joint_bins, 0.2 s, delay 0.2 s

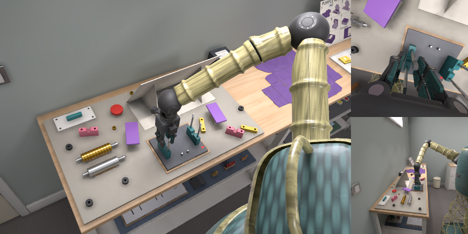R joints 127 44 36 124 -81 -55 75, 600 -223 124, 1 0 -100, -16 -99 0, 32. Torso joints 727. Base. Camera 130 248 1097, 43 -46 -78, -65 -76 10

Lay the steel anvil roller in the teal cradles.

134 126 135 126 139 120 112 114 128 128 128 128
